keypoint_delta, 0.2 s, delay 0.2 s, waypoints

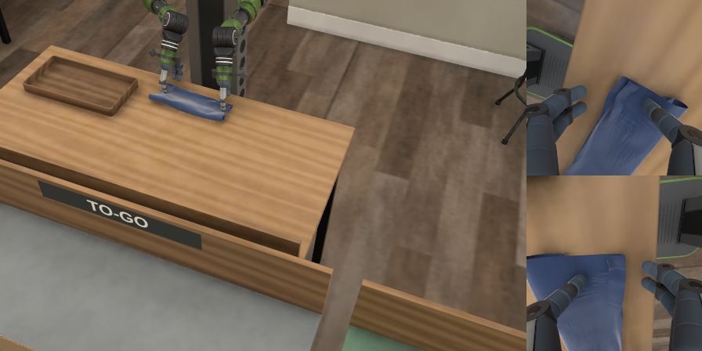R -297 1322 1703, 0 100 0, 37 0 93, 70, tips 0 -44 145, 12 43 147, -12 43 147. L -90 1320 1612, 0 100 0, -4 0 -100, 70, tips 0 44 145, 12 -43 147, -12 -43 146. Base. Camera 1347, 3 73 68, 100 -4 0

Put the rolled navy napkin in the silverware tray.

R500486497499502500502499508t500499500i500500500m500500500 L499489500500499495502499504t500500500i500500500m500500500 B500500500
